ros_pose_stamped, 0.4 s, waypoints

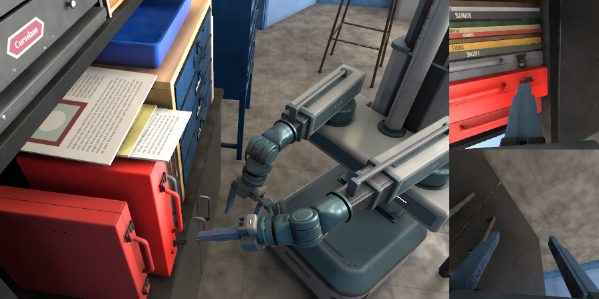R 536 -79 549, 32 6 -95, -18 98 0, 80. L 703 -12 690, 67 -66 -35, -25 25 -94, 0. Camera 955 387 1418, -44 -58 -69, -80 60 1
right_pose: {position: {x: 0.5361, y: -0.0787, z: 0.5490}, orientation: {x: -0.090, y: 0.982, z: 0.015, w: 0.163}}
right_gripper: {position: 0.0800}
left_pose: {position: {x: 0.7033, y: -0.0121, z: 0.6899}, orientation: {x: -0.316, y: 0.760, z: -0.524, w: 0.220}}
left_gripper: {position: 0.0000}

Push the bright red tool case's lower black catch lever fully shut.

right_pose: {position: {x: 0.5365, y: -0.0791, z: 0.5234}, orientation: {x: -0.090, y: 0.981, z: 0.016, w: 0.171}}
left_pose: {position: {x: 0.7028, y: -0.0114, z: 0.6660}, orientation: {x: -0.314, y: 0.756, z: -0.530, w: 0.223}}
